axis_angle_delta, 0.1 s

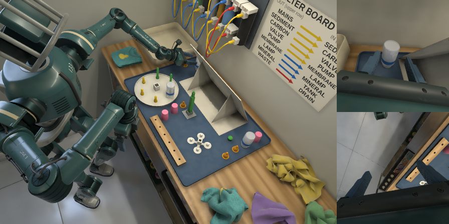R 408 -82 1095, 0 0 -100, 0 100 0, 110. L 532 608 947, 81 47 -35, 50 -87 0, 59. Base. Camera 640 -503 1877, -12 59 -80, 96 27 6

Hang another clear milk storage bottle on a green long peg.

right position: 0.0 0.0 0.0
left position: 0.3 1.0 -0.8; rotation: 0.42 -0.85 -0.31 2.4
